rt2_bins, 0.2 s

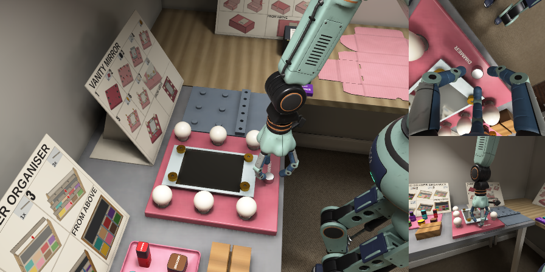R 348 104 67, 1 0 -100, -35 94 0, 46, tips 0 -32 147, 26 16 147, -26 17 146. Base. Camera 407 822 841, 12 -72 -68, -99 -17 1

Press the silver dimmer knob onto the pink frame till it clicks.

0 124 124 149 128 128 128 74 128 117 128 138 134 128 119 133 128 128 128 128
